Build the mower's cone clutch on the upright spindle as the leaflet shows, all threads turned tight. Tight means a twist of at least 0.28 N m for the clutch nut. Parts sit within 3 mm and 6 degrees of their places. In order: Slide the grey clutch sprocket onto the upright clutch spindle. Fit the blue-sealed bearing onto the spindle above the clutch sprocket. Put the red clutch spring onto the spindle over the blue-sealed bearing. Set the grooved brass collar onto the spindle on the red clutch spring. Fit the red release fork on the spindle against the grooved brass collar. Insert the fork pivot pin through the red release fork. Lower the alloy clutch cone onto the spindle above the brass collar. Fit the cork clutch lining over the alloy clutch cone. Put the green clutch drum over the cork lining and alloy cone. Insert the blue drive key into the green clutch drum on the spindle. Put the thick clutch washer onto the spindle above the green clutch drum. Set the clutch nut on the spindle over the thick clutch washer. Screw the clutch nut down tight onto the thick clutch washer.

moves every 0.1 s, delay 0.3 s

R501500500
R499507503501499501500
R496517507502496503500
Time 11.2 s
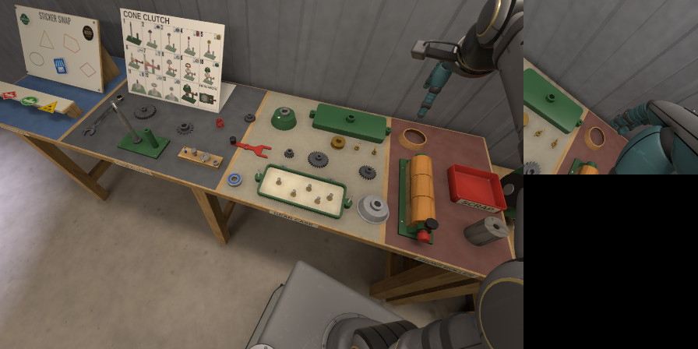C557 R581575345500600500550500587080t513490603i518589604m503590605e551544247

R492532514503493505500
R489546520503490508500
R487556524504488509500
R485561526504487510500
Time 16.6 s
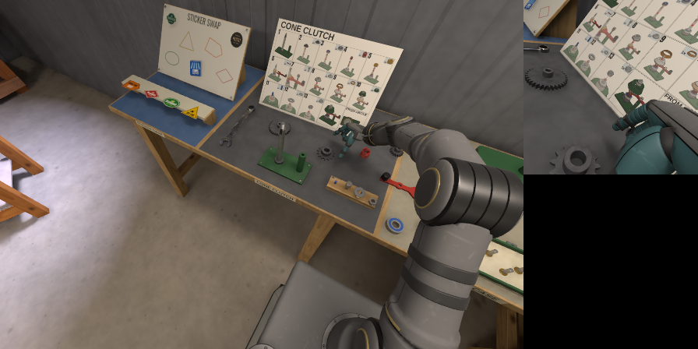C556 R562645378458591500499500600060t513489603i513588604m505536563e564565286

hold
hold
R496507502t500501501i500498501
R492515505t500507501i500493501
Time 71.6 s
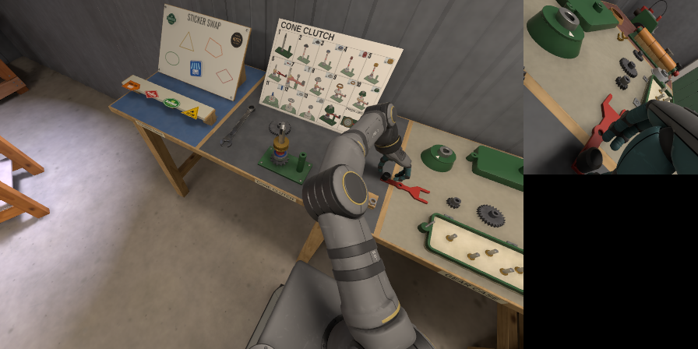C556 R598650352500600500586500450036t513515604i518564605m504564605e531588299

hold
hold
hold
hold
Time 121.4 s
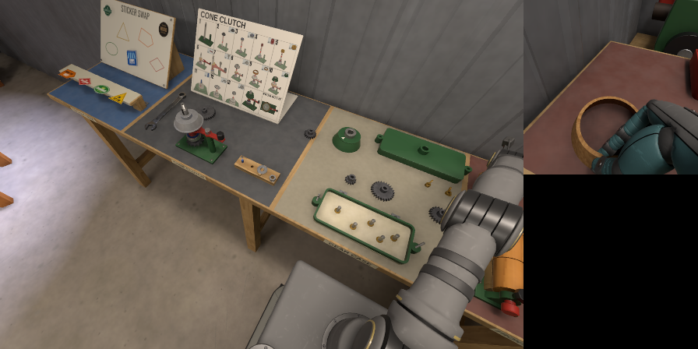C557 R682658352511580559584524451000t513532604i514542605m505536558e594594288

R486464499499490499500
R473459497499484500500t505515494m500501498
R459460496500480500500
R446465496500478500500
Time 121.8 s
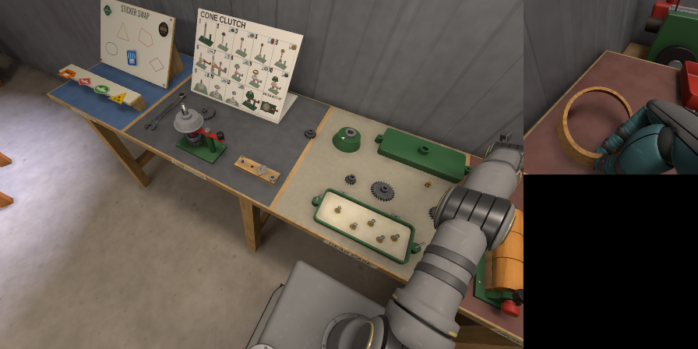C557 R682654352516582555584518449000t511533605i516542605m505536555e592593290

R437471497500477500500
R433477498499477500500
R431481499499477500500t507516494i503486494
R430484500500478500500
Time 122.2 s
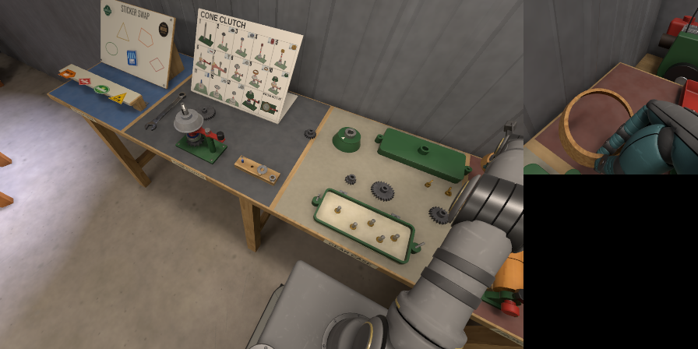C557 R673643351507582556591518463000t510533604i514542605m505537553e585575284

R430486501500478501500
R430487502500478501500
R431487503500478501500
R430488504499477500500
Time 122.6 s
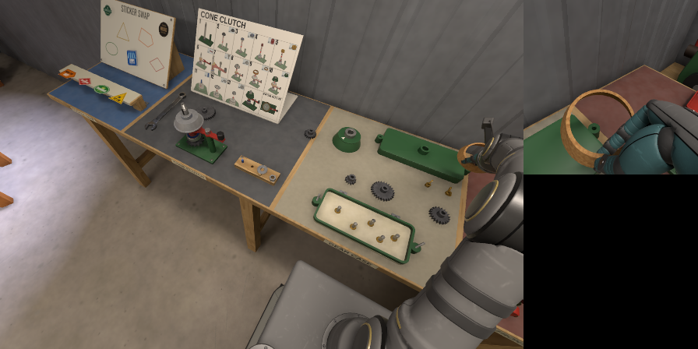C557 R648634350491583556598517490000t511533604i514543605m505537553e575561274

R430488506499477500500
R430488507499477500500
R431488508500477501500
R431488508500477501500
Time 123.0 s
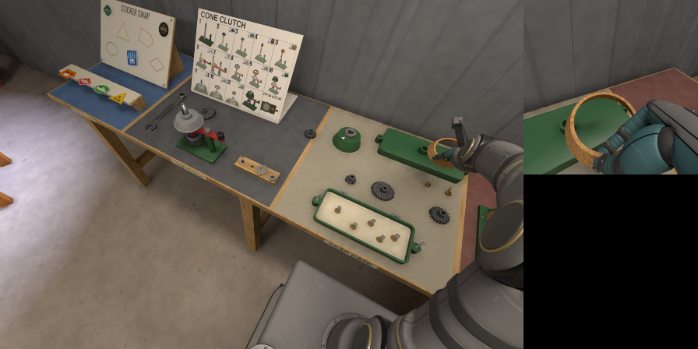C557 R625630351478582552597517514000t512533605i514543605m505537553e569553264

R431488509500477501500
R431488510500477501500
R431489510500477501500
R431488510500477501500
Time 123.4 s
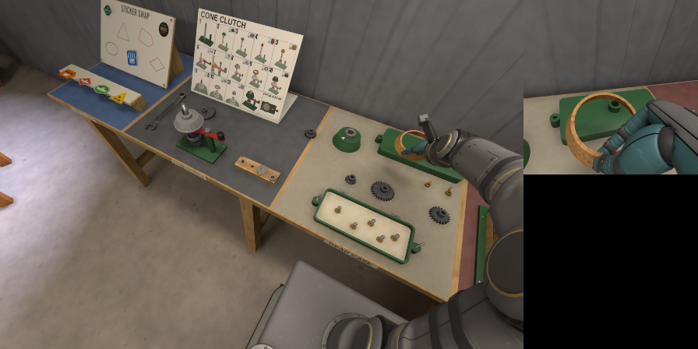C557 R602627353465583544591517538000t512533605i514543605m505537553e564550256

R431488510500477500500
R430488510500477500500
R430488511500477500500
R430488511500477501500
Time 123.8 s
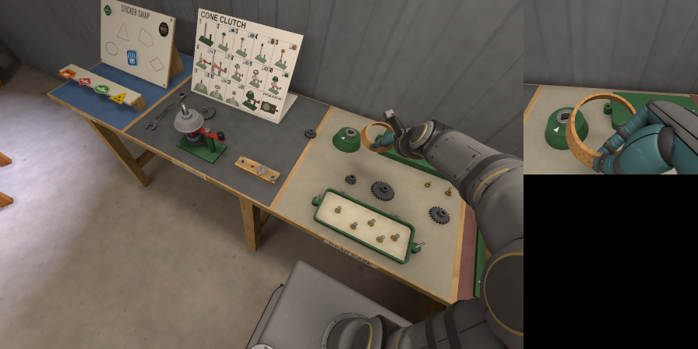C557 R579623355455583534578518560000t512533605i514543605m505537553e560549253

R431487511500477501500
R431487511500477501500
R431487511500477500500
R431487511500477500500
